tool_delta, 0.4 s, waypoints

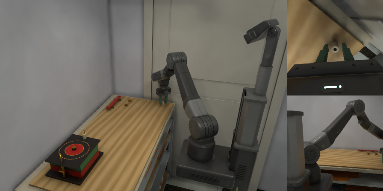R 158 859 1678, 0 100 0, 92 0 40, 38. Base. Camera 896, 0 43 90, 100 0 0

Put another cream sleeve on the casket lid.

R500500500500500500462
